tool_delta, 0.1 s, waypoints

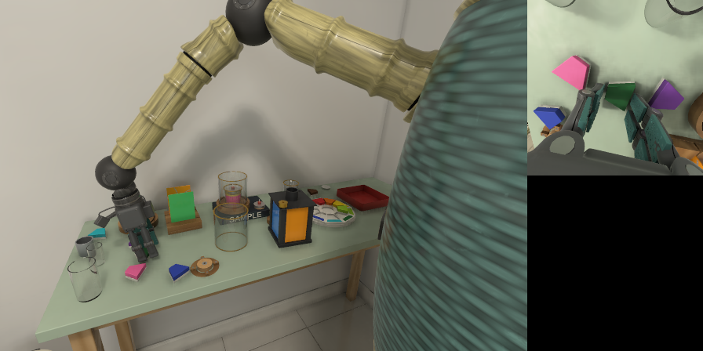R -316 443 593, 17 98 6, -36 0 93, 46. Base. Camera 474, 1 35 94, 100 -2 0

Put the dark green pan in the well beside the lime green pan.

R500500500500500500485 B500500500
